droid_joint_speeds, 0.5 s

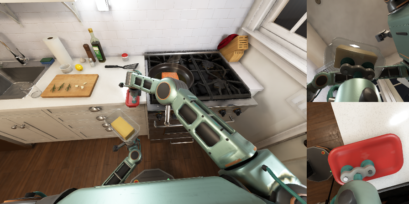R joints 94 -23 37 37 40 -40 82, 647 98 922, 9 15 -98, 100 -2 8, 40. L joints -3 5 138 96 -60 -88 63, 344 106 1065, 0 0 100, -71 -70 0, 0. Torso joints 760. Camera 125 -5 1553, 61 -5 -79, -7 -100 0

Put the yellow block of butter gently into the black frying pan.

[0.26, 0.06, 0.10, 0.22, 0.06, -0.06, -0.07, 0.00, 0.00, 0.00, 0.00, 0.00, 0.00, 0.00, 0.00, 1.00, 0.000]
